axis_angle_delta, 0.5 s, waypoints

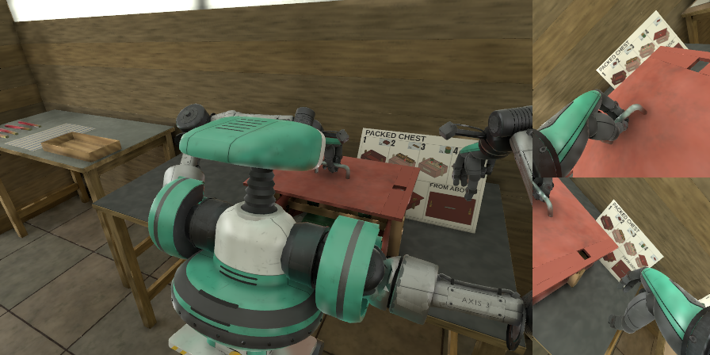R 400 -382 1094, -1 0 -100, 97 26 -1, 52, tips 15 13 124, 24 80 125, 6 81 125, -10 41 66, -21 39 59. L 461 -44 1055, 14 -4 -99, -97 21 -15, 0, tips 16 -45 123, 22 -53 125, 5 -48 122, -13 -47 121, -28 -53 110. Base. Camera -395 -306 1499, 77 44 -47, 47 -88 -6

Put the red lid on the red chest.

right position: 0.1 0.3 0.1; rotation: -0.95 0.30 0.06 0.2; gripper: 5.3; thumb: 0.0 0.0 0.0; index: 0.0 0.0 0.0; middle: 0.0 0.0 0.0; ring: 0.0 0.0 0.0; little: 0.0 0.0 0.0
left position: 0.1 0.3 0.2; rotation: -0.99 0.10 0.07 0.1; gripper: 0.0; thumb: 0.0 -3.4 -2.0; index: -0.3 2.4 -1.4; middle: -0.1 0.5 -0.3; ring: 0.1 0.1 -0.1; little: 0.3 0.4 -0.2
base: -1.0 -1.7 0.1
